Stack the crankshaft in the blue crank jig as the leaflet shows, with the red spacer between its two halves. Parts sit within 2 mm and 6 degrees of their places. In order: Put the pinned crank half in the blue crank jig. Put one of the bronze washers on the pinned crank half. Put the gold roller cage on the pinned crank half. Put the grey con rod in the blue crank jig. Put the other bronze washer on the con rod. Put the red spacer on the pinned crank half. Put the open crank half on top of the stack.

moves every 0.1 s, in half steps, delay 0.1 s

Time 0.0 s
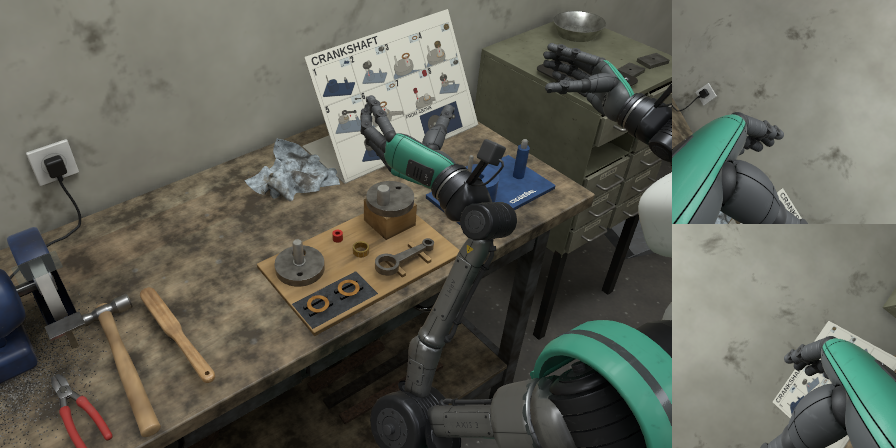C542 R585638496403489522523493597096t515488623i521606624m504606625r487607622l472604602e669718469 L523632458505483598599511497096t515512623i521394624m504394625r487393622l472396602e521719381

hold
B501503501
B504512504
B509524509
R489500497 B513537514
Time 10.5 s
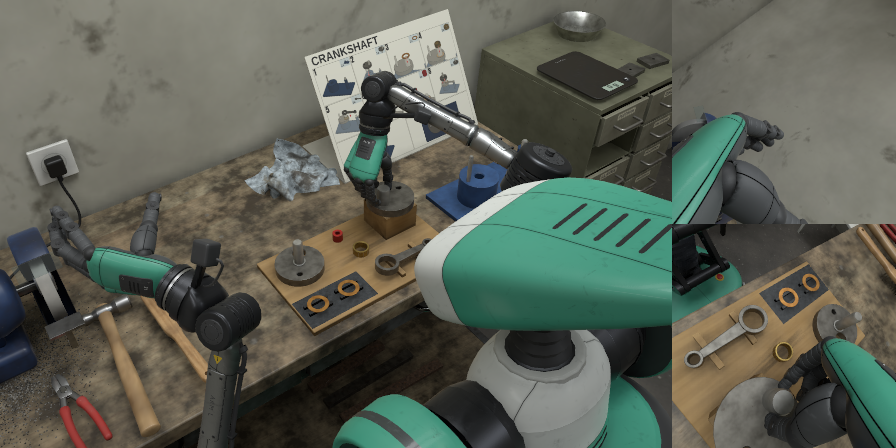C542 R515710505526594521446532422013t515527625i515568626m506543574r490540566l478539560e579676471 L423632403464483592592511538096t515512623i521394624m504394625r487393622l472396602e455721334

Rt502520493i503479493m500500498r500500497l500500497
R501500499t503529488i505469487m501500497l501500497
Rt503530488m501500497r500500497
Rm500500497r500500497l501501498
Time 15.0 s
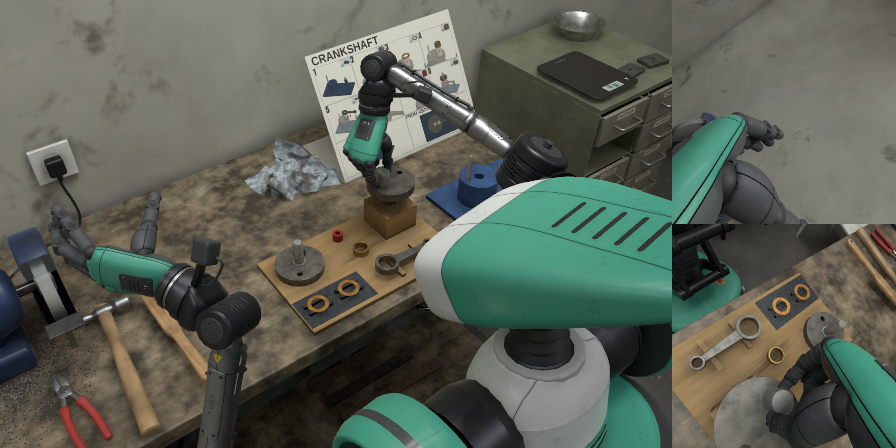C542 R515700505526594521446533422011t515530624i515566625m507545563r490543556l480538554e577670470 L423632404464483592592511538096t515512623i521394624m504394625r487393622l472396602e455720334

R500490494
hold
hold
R499484496501506499500
R497480497501512499500
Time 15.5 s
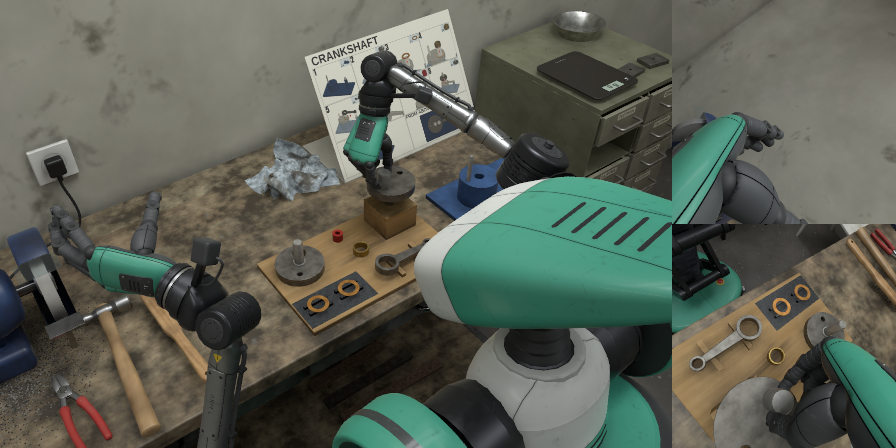C542 R515700505526594521446533422011t515530624i515566625m507545563r490543556l480538554e577671471 L423632404464483592592511538096t515512623i521394624m504394625r487393622l472396602e455720334

R494474500503520500500
R493470501503528500500
R491464503501534499500e496474496
R490460504501538499500
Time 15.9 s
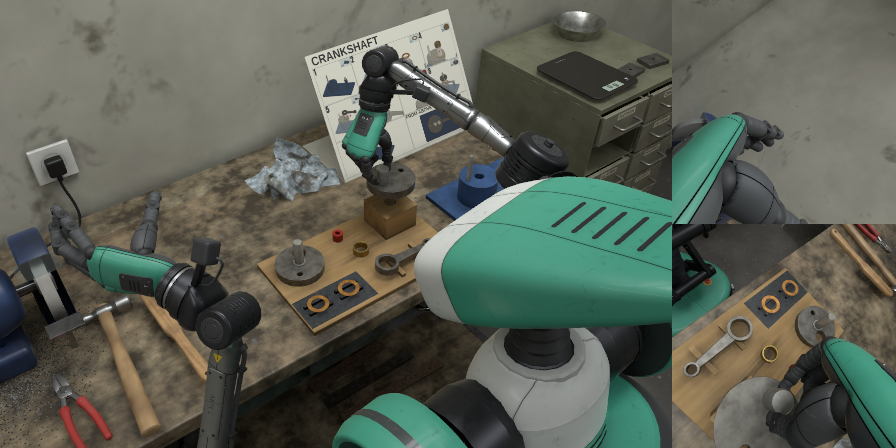C542 R514697506529594518436533430011t515530624i515566625m507545563r490543556l480538554e577669470 L423632404464483592592511538096t515512623i521394624m504394625r487393622l472396602e455720334

R491460505501540499500
R496462507503540500500
R502470511503540500500
R509478519501540499500
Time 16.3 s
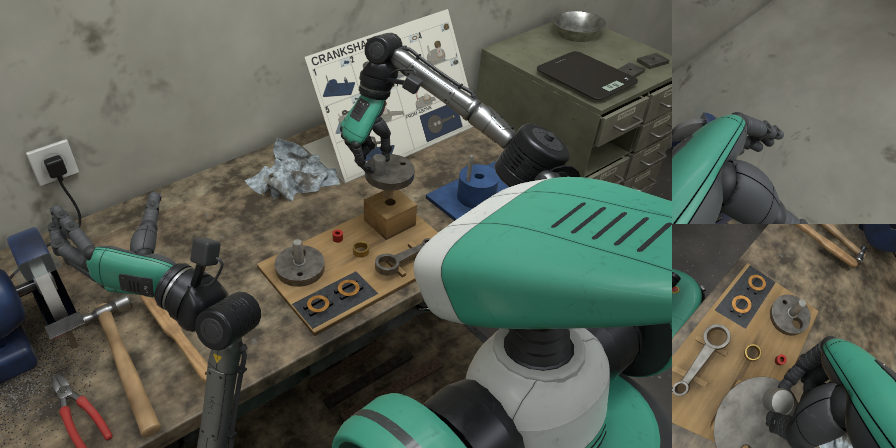C542 R513691507533594509419533451011t515530624i515566625m507545563r490543556l480538554e576665470 L423632404464483592592511538096t515512623i521394624m504394625r487393622l472396602e455721334

R515486522501542499500
R519488523501542499500
R520488525501540499500
R522488526501540499500
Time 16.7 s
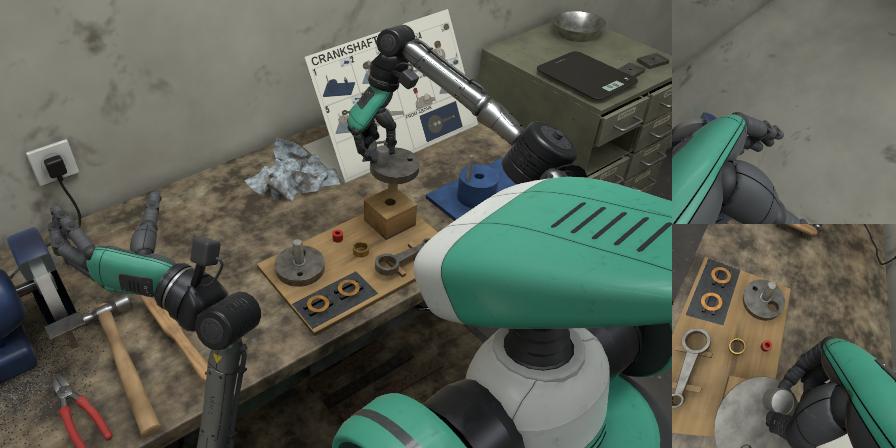C542 R515690512534594499408532476011t515530624i515566625m507545563r490543556l480538554e580665471 L423632404464483592592511538096t515512623i521394624m504394625r487393622l472396602e455721334

R523488525501540499500
R523490525501540499500
R525490526501540499500
R525490526501540499500
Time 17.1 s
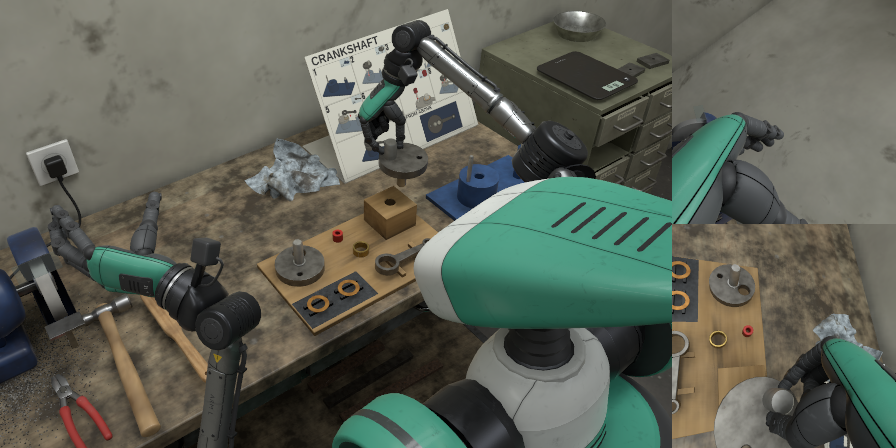C542 R520690517532594489405532503011t515530624i515566625m507545563r490543556l480538554e584666472 L423632404464483592592511538096t515512623i521394624m504394625r487393622l472396602e455721334

R526488525501540499500
R526488525501540499500
R527488524501540499500e520492501
R529490522499540499500e521488499
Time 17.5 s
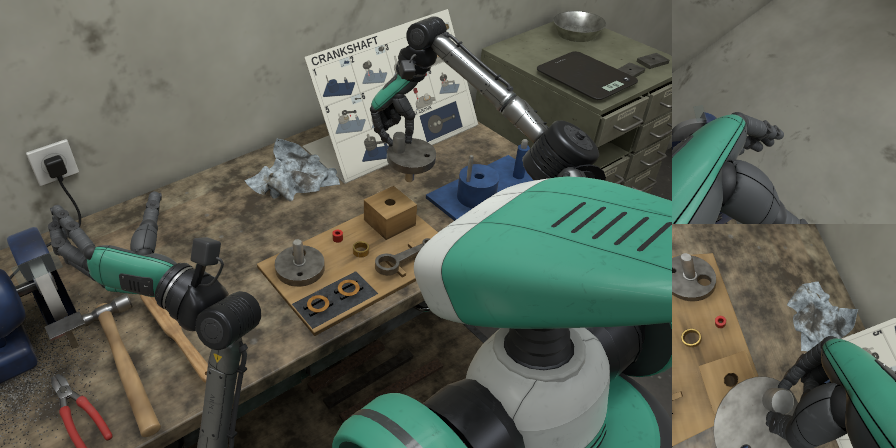C542 R525689523527594481410532530011t515530624i515566625m507545563r490543556l480538554e589666472 L423632404464483592592511538096t515512623i521394624m504394625r487393622l472396602e455721334

R530488524499540499500
R530490524499540499500
R530488524501540499500
R532490522501540499500
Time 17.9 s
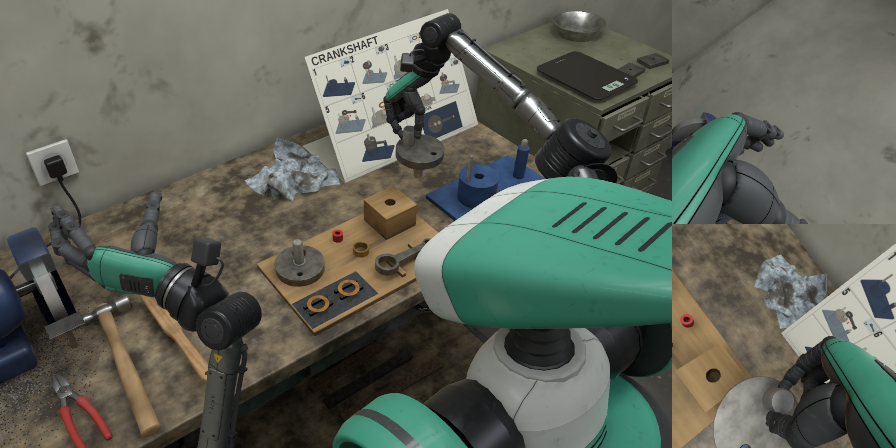C542 R530689529521594474422532554011t515530624i515566625m507545563r490543556l480538554e594665473 L423632404464483592592511538096t515512623i521394624m504394625r487393622l472396602e455721334

R532488522499540499500
R533488521499540499500
R533488521499540499500
R535490520499540499500
